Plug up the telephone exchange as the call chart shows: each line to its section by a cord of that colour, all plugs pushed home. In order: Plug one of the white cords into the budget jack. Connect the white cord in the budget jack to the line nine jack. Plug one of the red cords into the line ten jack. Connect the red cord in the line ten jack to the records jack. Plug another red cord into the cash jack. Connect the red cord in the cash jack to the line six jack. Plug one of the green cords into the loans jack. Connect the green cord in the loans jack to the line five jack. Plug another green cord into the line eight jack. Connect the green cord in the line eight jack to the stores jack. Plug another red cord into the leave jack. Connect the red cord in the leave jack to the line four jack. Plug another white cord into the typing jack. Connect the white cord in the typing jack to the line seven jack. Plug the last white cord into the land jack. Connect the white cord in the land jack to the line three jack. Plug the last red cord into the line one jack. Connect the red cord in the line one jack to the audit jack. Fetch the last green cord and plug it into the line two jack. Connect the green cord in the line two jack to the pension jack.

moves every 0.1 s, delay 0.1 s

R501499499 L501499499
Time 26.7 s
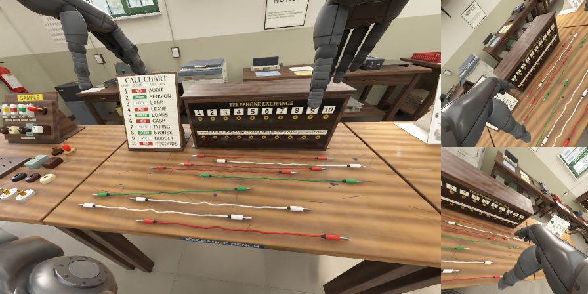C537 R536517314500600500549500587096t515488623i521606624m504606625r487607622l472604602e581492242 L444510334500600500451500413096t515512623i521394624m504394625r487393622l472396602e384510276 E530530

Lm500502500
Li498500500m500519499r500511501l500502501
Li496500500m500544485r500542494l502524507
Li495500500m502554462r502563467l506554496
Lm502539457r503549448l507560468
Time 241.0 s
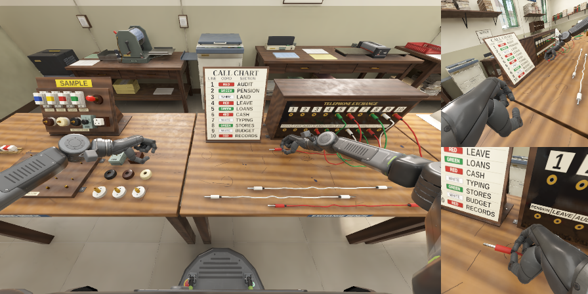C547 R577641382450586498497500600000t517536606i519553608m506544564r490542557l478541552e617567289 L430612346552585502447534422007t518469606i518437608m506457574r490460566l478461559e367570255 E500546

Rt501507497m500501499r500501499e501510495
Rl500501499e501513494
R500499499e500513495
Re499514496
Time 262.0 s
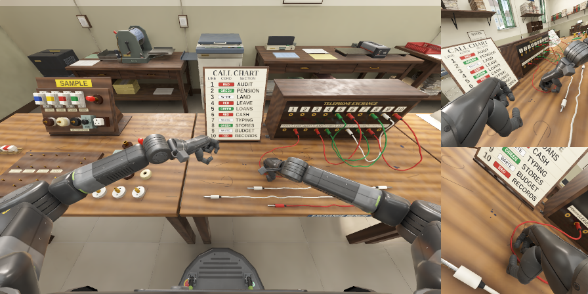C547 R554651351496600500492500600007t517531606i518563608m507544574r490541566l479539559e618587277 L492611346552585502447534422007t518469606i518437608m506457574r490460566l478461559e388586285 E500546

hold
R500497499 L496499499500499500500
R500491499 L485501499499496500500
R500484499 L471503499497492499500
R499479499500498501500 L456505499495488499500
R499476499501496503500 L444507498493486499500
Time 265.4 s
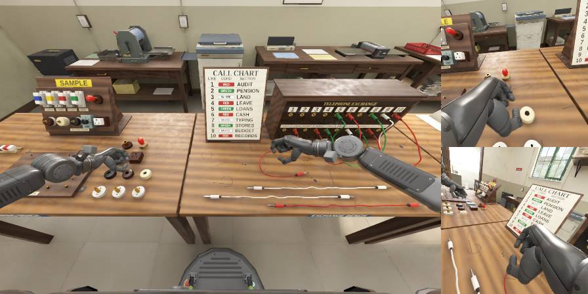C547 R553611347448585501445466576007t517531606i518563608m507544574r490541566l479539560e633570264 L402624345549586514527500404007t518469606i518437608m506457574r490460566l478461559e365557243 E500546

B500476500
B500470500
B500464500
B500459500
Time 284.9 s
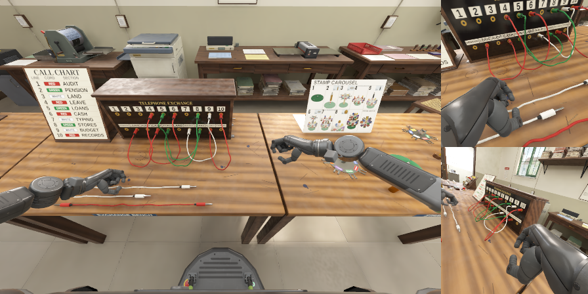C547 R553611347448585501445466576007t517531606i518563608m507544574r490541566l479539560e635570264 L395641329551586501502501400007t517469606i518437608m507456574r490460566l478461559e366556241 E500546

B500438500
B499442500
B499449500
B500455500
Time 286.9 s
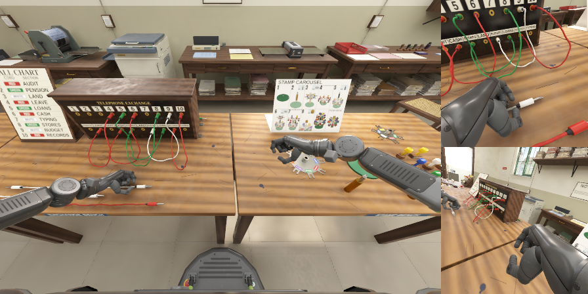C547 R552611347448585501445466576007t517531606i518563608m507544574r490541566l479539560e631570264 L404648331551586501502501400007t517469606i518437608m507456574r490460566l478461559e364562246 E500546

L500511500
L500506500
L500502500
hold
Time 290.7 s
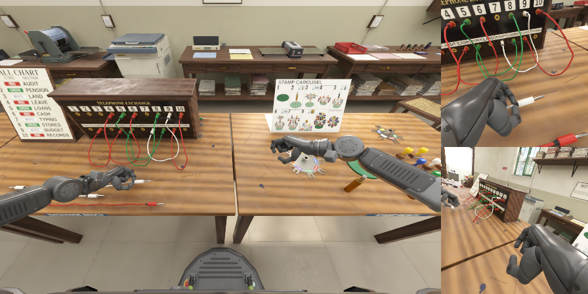C547 R552611347448585501445466576007t517531606i518563608m507544574r490541566l479539560e631570264 L407639331549587504516496401000t518464606i519447608m507455563r490457556l478458551e363556243 E500546

L511496500497489500500
L510496500498488501500
L510496500498488501500
L515494500496483501500
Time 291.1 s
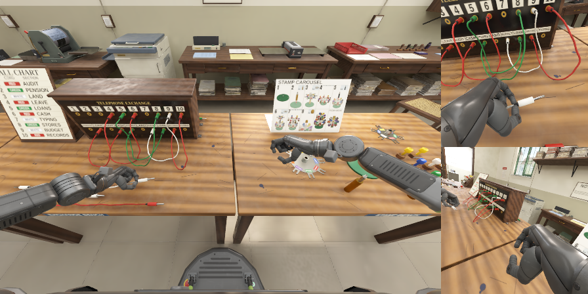C547 R552611347448585501445466576007t517531606i518563608m507544574r490541566l479539560e631570264 L411638331547588509532493405000t518464606i519447608m507455563r490457556l478458551e363557243 E500546

L524492500492474502500
L531489500491466503500t500493496i501507496
L534487500491463503500t500491496i501508496e514530543
L534488500491463503500t501490495i502509495
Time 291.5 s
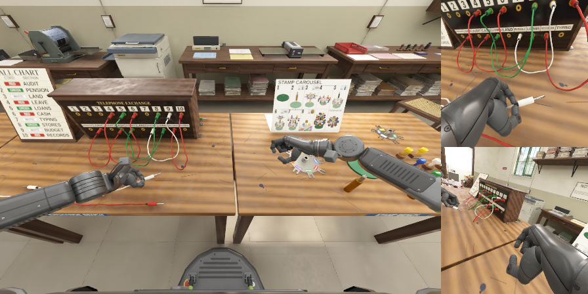C547 R552611347448585501445466576007t517531606i518563608m507544574r490541566l479539560e631570264 L421635332540590517565485426000t518464606i519447608m507455563r490457556l478458551e366566254 E500546

L533488500490463503500t501489494i502510494
L534489499489463503500t501487493i502512493
L534489499489463503500t501486492i503513492
L535492503490465502500e552515561
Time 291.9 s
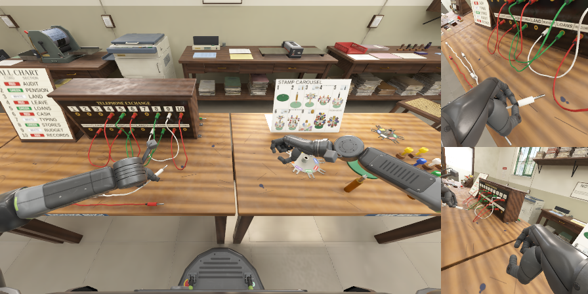C547 R552611347448585501445466576007t517531606i518563608m507544574r490541566l479539560e631570264 L434630332526594522594481472000t518463606i520448608m507455563r490457556l478458551e380580278 E500546

L536496510490466502500e550487563
L530501522492474503500r500499499e546476555
L521509536495485502500e539485538
L512513544e530497522
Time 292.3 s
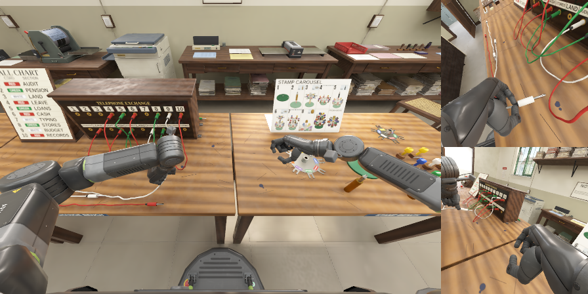C547 R552611347447585501445466576007t517531606i518563608m507544574r490541566l479539560e631570263 L446629338513597520598484514000t518463606i519448608m507455563r490457556l478458551e398575300 E500546

L505508547500499499500e524498516
L500502547e521495514
L499501546e522495514
L499500545e524493514
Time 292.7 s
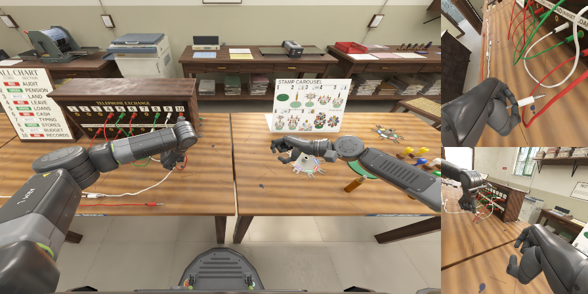C547 R552611347447585500445466576007t517531606i518563608m507544574r490541566l479539560e631570263 L448633358513597519597484517000t518463606i519448608m507455563r490457556l478458551e408574306 E500546

L499500543502501500500
L499499541505501500500
L499500536508500500500
L499500532509500499500
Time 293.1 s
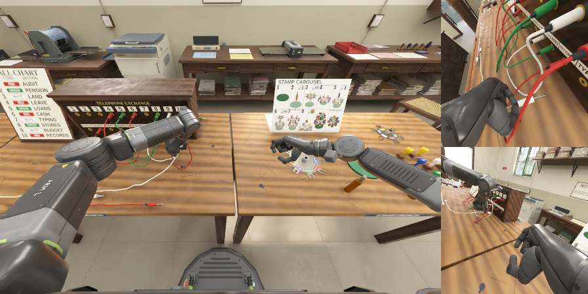C547 R552611347447585500445466576007t517531606i518563608m507544574r490541566l479539560e631570263 L448633376513597522597483517000t518463606i519448608m507455563r490457556l478458551e417572311 E500546

L499500526509501499500
L498500517507501500500
L499500507t501488493i502511493m500500499
Lt501492496i502507496
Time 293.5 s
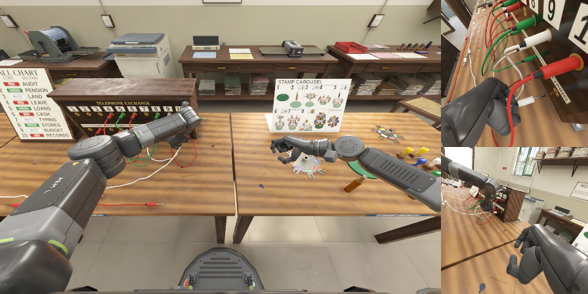C547 R552611347447585500445466576007t517531606i518563608m507544574r490541566l479539560e631570263 L448633386513594532597482514000t518463606i519448608m507455563r490457556l478458551e421572311 E500546

Lt501493497i501506497
hold
hold
hold
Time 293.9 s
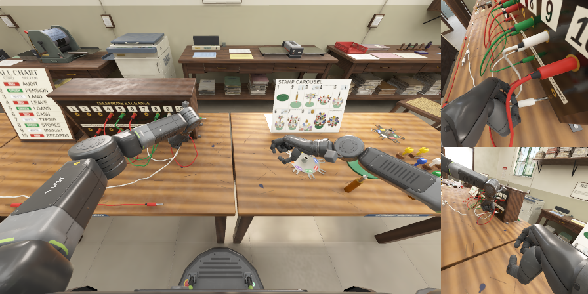C547 R552611347447585501445466576007t517531606i518563608m507544574r490541566l479539560e631570263 L448633386513594532597482514000t517464607i519448608m507455562r490457556l478458551e420572312 E500546

L498499499
L498499498
L498499498
hold
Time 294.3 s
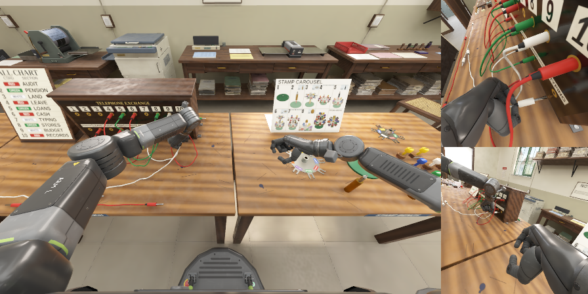C547 R552611347447585500445466576007t517531606i518563608m507544574r490541566l479539560e631570263 L448633386513594532597482514000t517464607i519448608m507455562r490457556l478458551e420572311 E500546

hold
hold
L499498504503497500500
L500498508505495500500
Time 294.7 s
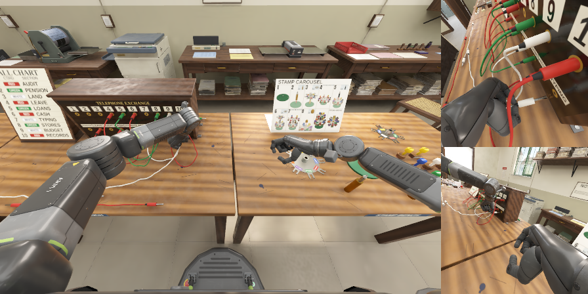C547 R552611347447585500445466576007t517531606i518563608m507544574r490541566l479539560e631570263 L448633386513593534597481515000t517464607i519448608m507455562r490457556l478458551e420573311 E500546

L500498506
hold
hold
L499499499
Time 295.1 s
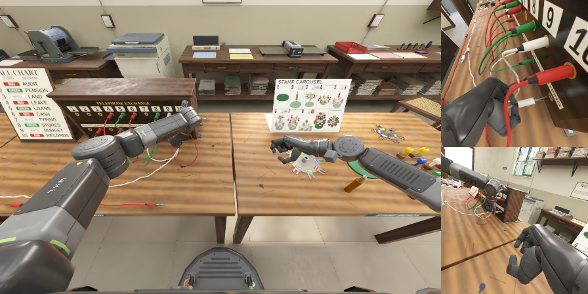C547 R552611347447585500445466576007t517531606i518563608m507544574r490541566l479539560e631570263 L448633388511592537597481518000t517464607i519448608m507455562r490457556l478458551e422573312 E500546

hold
hold
hold
L500499503
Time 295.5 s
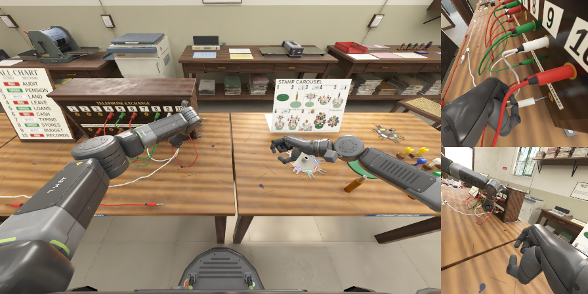C547 R552611347447585500445466576007t517531606i518563608m507544574r490541566l479539560e631570263 L448633388511592537597481518000t517464607i519448608m507455562r490457556l478458551e422573312 E500546

L500499507501499500500
L500499509
L499499508
hold
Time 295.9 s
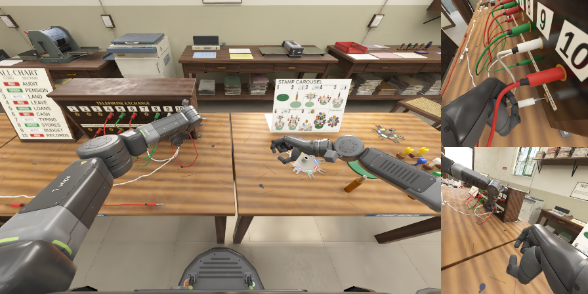C547 R552611347447585500445466576007t517531606i518563608m507544574r490541566l479539560e631570263 L448633392511592538596481518000t517464607i519448608m507455562r490457556l478458551e425573313 E500546

hold
hold
hold
L499498502502500500500t502491495i502508495
L499497504505500501500t502490494i502509494
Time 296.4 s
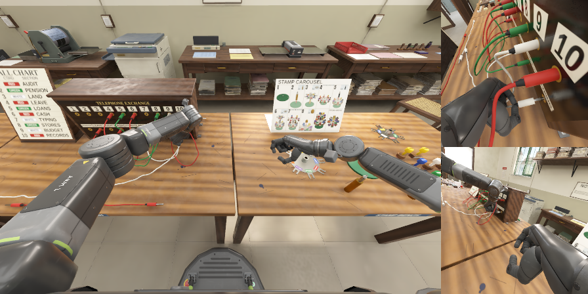C547 R552611347447585501445466576007t517531606i518563608m507544574r490541566l479539560e631570263 L448633392511592538596481518000t517464607i519448608m507455562r490457556l478458551e426573313 E500546

L499498506506500501500t501491495i500508495
L500498508506499500500t502490495i500509494
L500498510t502489494i502510494
L500498511t503487493i503511493
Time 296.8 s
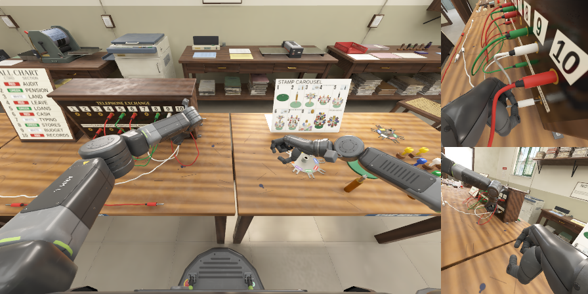C547 R552611347447585501445466576007t517531606i518563608m507544574r490541566l479539560e631570264 L448633395510589545597481517000t516463606i519448608m507455562r490457556l478458551e427573313 E500546

L500497512t504486492i503512492
L500497513i503513491
L500498512
L500498510
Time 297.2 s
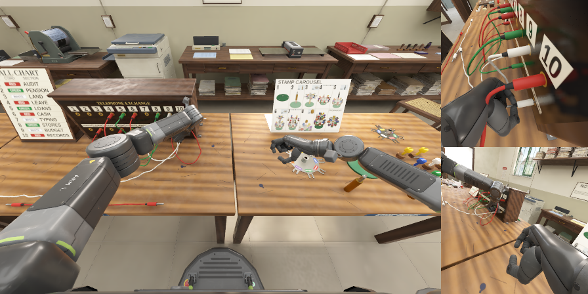C547 R552611347447585501445466576007t517531606i518563608m507544574r490541566l479539560e631570264 L448632399510589545597481518000t515463606i519448608m507455562r490457556l478458551e431573314 E500546

L500498509
hold
hold
hold
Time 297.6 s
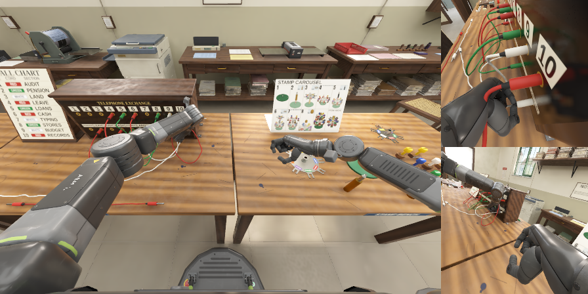C546 R552611348447585501445465576007t517531606i518563608m507544574r490541566l479539560e631570265 L448633400509589545597481518000t515462606i519447607m507455562r490457556l478458551e432573315 E500546

L499500505
L498501503500501500500
L499502502
Le505511497
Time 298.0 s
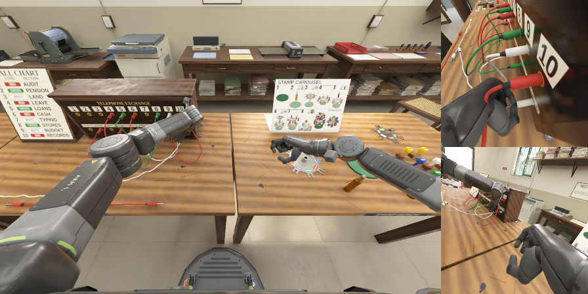C547 R552611347447585501445466576007t517531606i518563608m507544574r490541566l479539560e631570264 L448633399509588546597481517000t515463606i519447607m507455562r490457556l478458551e430573314 E500546

L499501503e508518496
Le510519495
Le510516495
Le511515495
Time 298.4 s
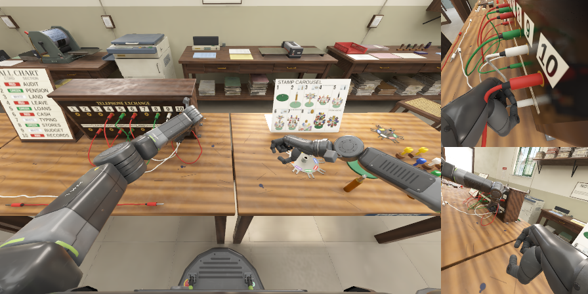C547 R552611347447585501445466576007t517531606i518563608m507544574r490541566l479539560e630570264 L448633399509588546597481517000t515463606i519447607m507455562r490457556l478458551e432581312 E500546

Le512515495
Le514514495
Le515513495
Le516512495
